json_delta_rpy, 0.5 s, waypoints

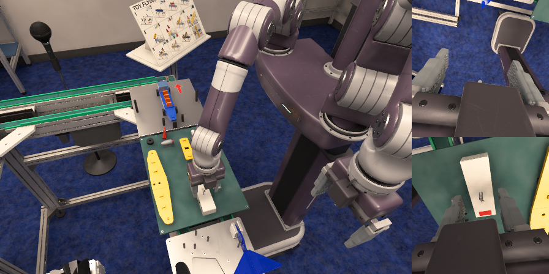R 417 148 996, 0 -1 -100, 100 -1 0, 54. L 252 400 1234, 0 0 -100, 0 -100 0, 94. Base. Camera 563 522 1685, -23 -62 -75, -95 32 3

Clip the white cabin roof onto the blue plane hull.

{"right": {"position": {"x": 0.8, "y": 0.4, "z": -37.7}, "rotation": {"roll": 0.1, "pitch": -0.1, "yaw": 0.0}}, "left": {"position": {"x": 0.4, "y": -0.2, "z": 0.0}}, "base": {"forward": 0.1, "left": 0.2, "turn_left": 0.0}}
